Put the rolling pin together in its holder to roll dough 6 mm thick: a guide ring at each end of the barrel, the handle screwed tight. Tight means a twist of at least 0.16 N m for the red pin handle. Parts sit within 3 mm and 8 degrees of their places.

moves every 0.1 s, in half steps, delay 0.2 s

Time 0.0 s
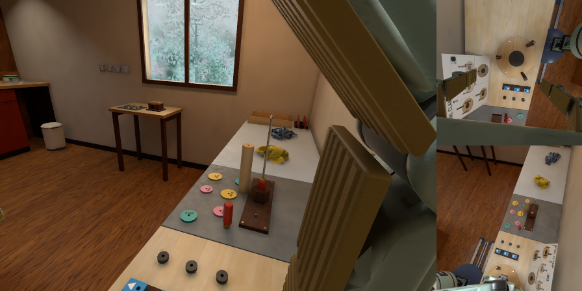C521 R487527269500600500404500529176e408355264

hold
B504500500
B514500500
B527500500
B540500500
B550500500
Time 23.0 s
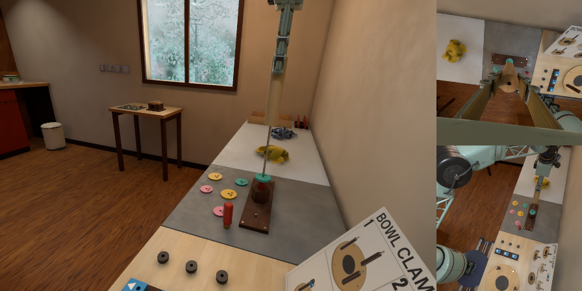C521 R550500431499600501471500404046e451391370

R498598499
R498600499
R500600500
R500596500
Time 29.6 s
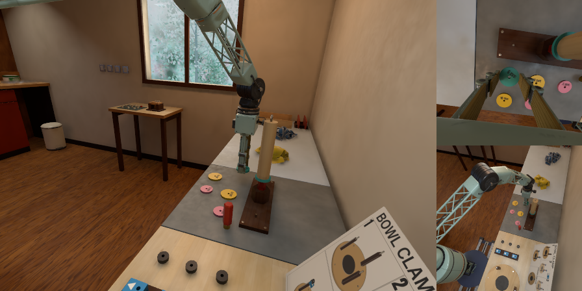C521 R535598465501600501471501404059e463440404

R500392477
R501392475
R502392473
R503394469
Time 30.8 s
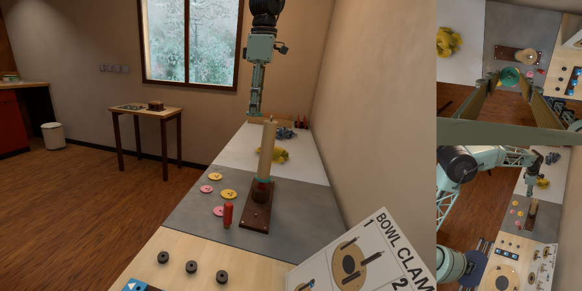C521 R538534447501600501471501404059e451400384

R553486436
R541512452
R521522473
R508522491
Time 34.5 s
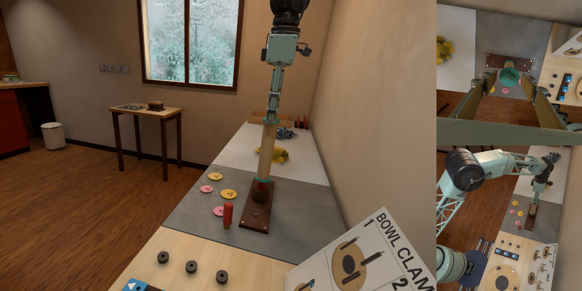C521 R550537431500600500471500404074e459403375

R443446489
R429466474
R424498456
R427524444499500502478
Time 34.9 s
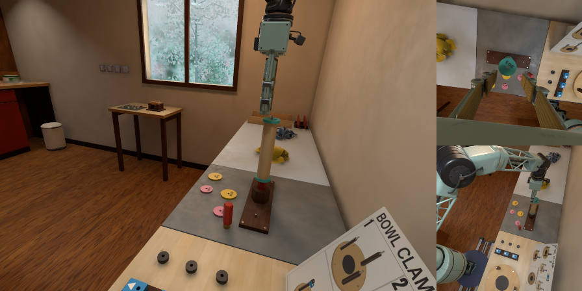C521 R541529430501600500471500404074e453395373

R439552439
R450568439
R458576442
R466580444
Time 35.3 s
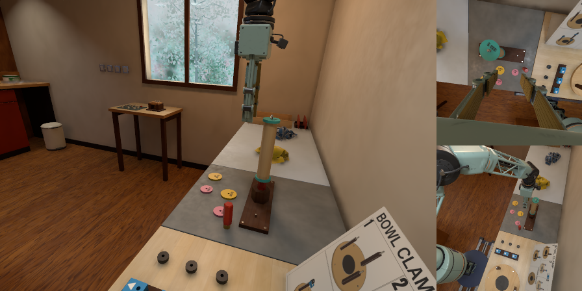C521 R527536418501600501471501404064e444384367

R471584447499502502500
R475588449
R480590453499502502500
R483590455
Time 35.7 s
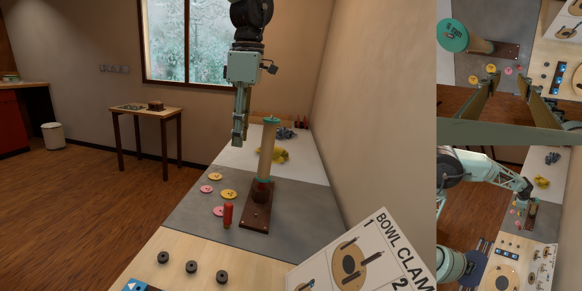C521 R520554407501600501470501405052e447385365

R484594460497502501500
R487596467498502499500
R492594474
R495586478500502500500
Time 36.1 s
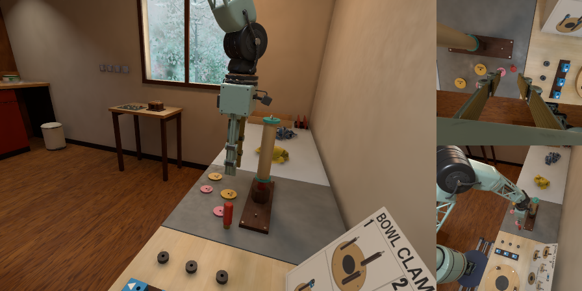C521 R516574398500600500469500405052e455392365

R496564488
R499542495
R499522497
R498514499
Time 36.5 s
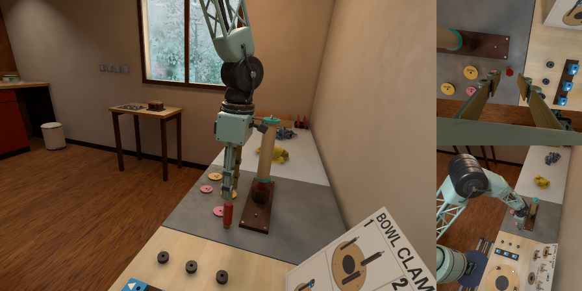C521 R515591394499600500468500405052e464403367

R500508500
R500504500
hold
hold
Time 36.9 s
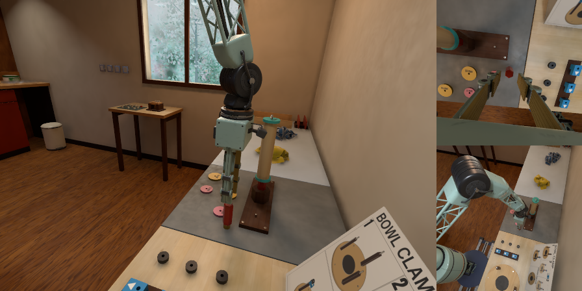C521 R515593394499600500468500405052e465405368

hold
R500524500500498500500
R499550502500496500500
R499566502
R500562500
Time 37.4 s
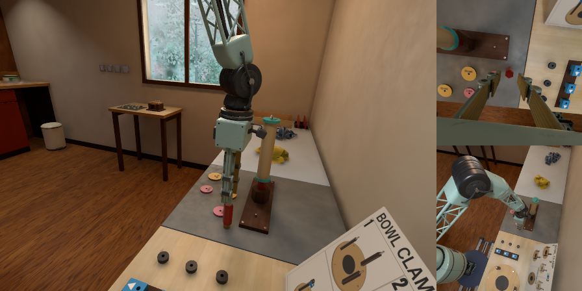C521 R515594394500600500468500405052e466406368

R500552500
R500544500
R500528500
R500518500
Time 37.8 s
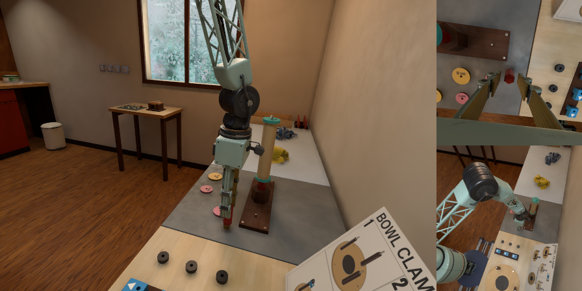C521 R515607394499600500469499405052e472416371

hold
hold
hold
R500500500501500498466
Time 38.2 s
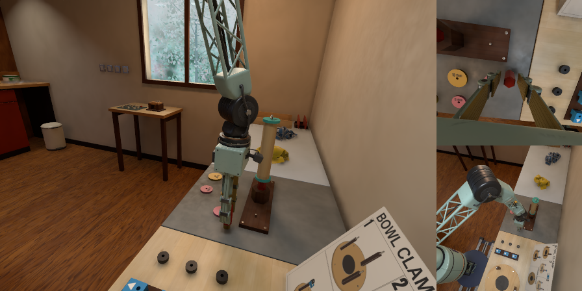C521 R515612394499600500469500405052e473419372

hold
hold
hold
hold
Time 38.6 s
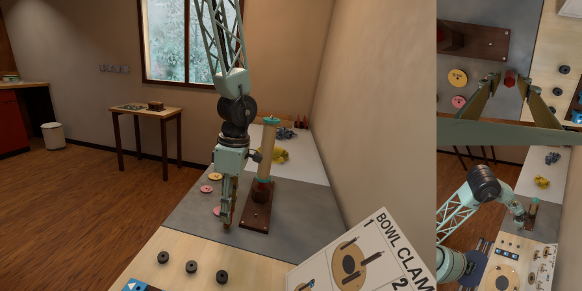C521 R515612394500600500469500405046e473419372

hold
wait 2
R503464502
R506428509
R513400517499498502500
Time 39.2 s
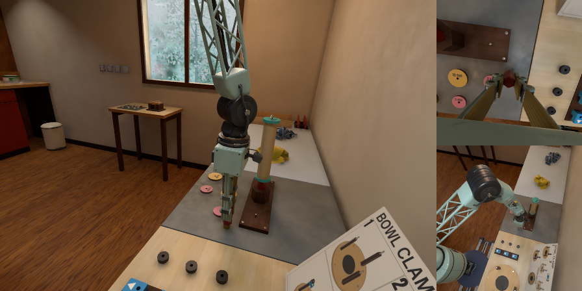C521 R515611394500600500469500405027e472417372

R520398524499494502500
R526396530498488503500
R525394532499482502500
R529396534500478500500
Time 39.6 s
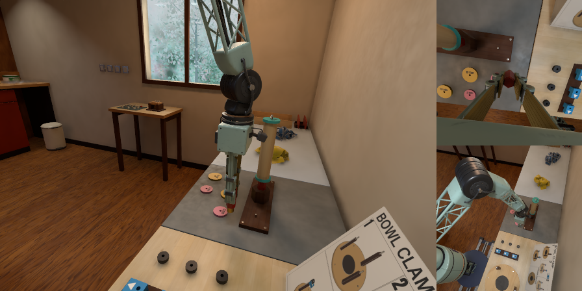C521 R518594397501600500471501404027e466407369

R527396533500476500500
R525394532499476502500
R527396533499476502500
R525396532500476500500
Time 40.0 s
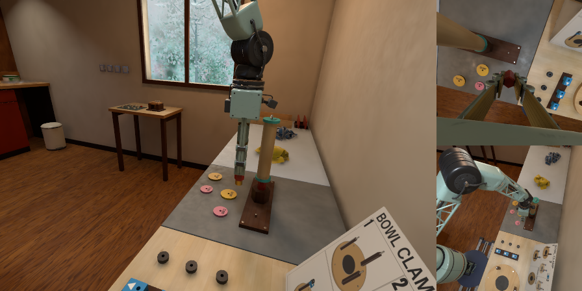C521 R523571404500600500486500401027e457396367

R525396532500476500500
R525396532500478500500
R528396531500482500500
R530398532
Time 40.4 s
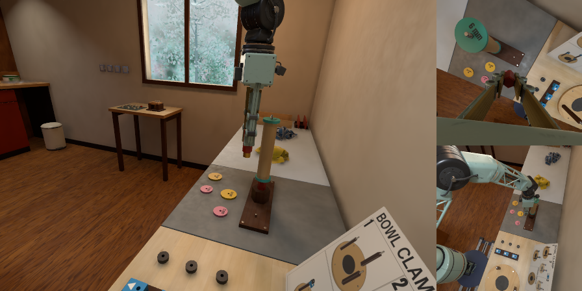C521 R529546411501600500506500400027e449387366

R532400536
R541408544
R552420550
R562450556
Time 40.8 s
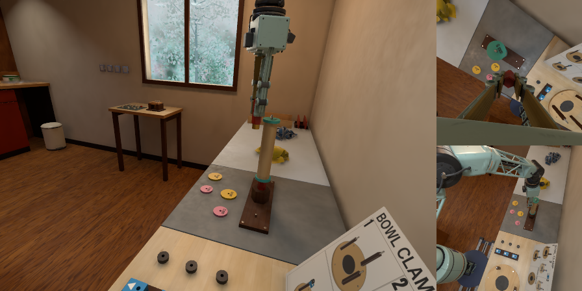C521 R535527418501600500512500401027e446384365

R562480556
R547510542
R526522523
R511522509504500498500
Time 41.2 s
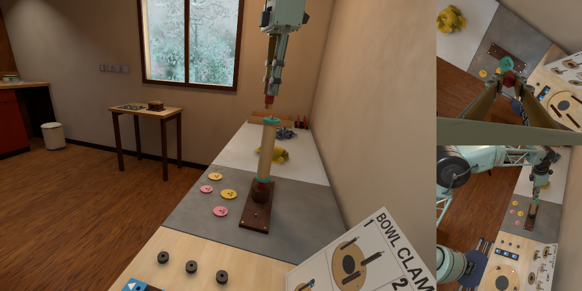C521 R547515430499600499512499401027e454395372

R503516502
hold
R500504500
R500502500
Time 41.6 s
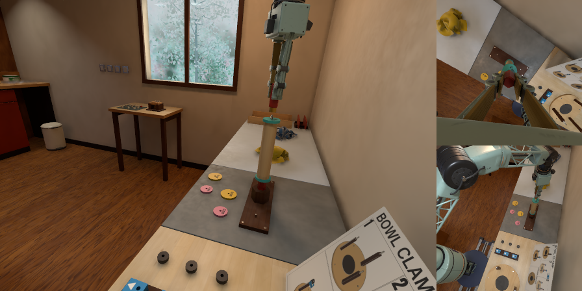C521 R550519431500600500512500401027e455396373

R500504500
hold
hold
hold
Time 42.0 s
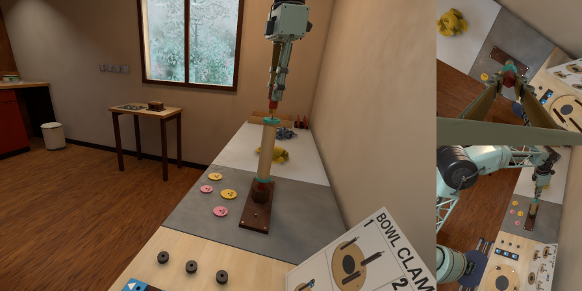C521 R550519431500600500512500401027e455396373

R501502498
R501504498
R501506498
R500506500
R500506500
R500506500
